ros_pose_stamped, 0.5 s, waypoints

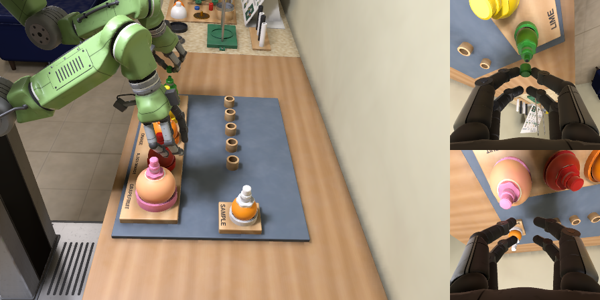R 457 -178 1040, 33 -5 -94, 16 99 0, 28, tips 18 -21 147, 18 22 147, -18 22 147, -18 -22 147. L 422 221 1029, 24 41 -88, -86 50 0, 14, tips 18 15 147, 18 -15 146, -18 -9 145, -18 10 145. Base. Camera 519 -843 1604, 6 76 -65, 100 -3 6
right_pose: {position: {x: 0.4568, y: -0.1775, z: 1.0404}, orientation: {x: 0.081, y: 0.982, z: -0.014, w: 0.171}}
right_gripper: {position: 0.0275}
right_thumb: {thumb_x: 0.0180, thumb_y: -0.0215, thumb_z: 0.1468}
right_index: {index_x: 0.0184, index_y: 0.0221, index_z: 0.1466}
right_middle: {middle_x: -0.0184, middle_y: 0.0219, middle_z: 0.1468}
right_ring: {ring_x: -0.0184, ring_y: -0.0221, ring_z: 0.1468}
left_pose: {position: {x: 0.4219, y: 0.2206, z: 1.0291}, orientation: {x: -0.483, y: 0.841, z: 0.123, w: 0.211}}
left_gripper: {position: 0.0138}
left_thumb: {thumb_x: 0.0181, thumb_y: 0.0153, thumb_z: 0.1469}
left_index: {index_x: 0.0184, index_y: -0.0145, index_z: 0.1462}
left_middle: {middle_x: -0.0184, middle_y: -0.0095, middle_z: 0.1446}
left_ring: {ring_x: -0.0184, ring_y: 0.0099, ring_z: 0.1448}
base: {forward: 0.0000, left: 0.0000, turn_left: 0.000}

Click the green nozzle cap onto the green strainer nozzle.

right_pose: {position: {x: 0.4565, y: -0.1775, z: 1.0405}, orientation: {x: 0.081, y: 0.982, z: -0.014, w: 0.171}}
right_thumb: {thumb_x: 0.0180, thumb_y: -0.0214, thumb_z: 0.1464}
right_index: {index_x: 0.0184, index_y: 0.0225, index_z: 0.1464}
right_middle: {middle_x: -0.0184, middle_y: 0.0222, middle_z: 0.1469}
right_ring: {ring_x: -0.0184, ring_y: -0.0223, ring_z: 0.1468}
left_pose: {position: {x: 0.4200, y: 0.2231, z: 1.0105}, orientation: {x: -0.483, y: 0.841, z: 0.123, w: 0.211}}
left_gripper: {position: 0.0000}
left_thumb: {thumb_x: 0.0181, thumb_y: 0.0111, thumb_z: 0.1456}
left_index: {index_x: 0.0184, index_y: -0.0090, index_z: 0.1441}
left_middle: {middle_x: -0.0184, middle_y: -0.0097, middle_z: 0.1447}
left_ring: {ring_x: -0.0184, ring_y: 0.0102, ring_z: 0.1449}
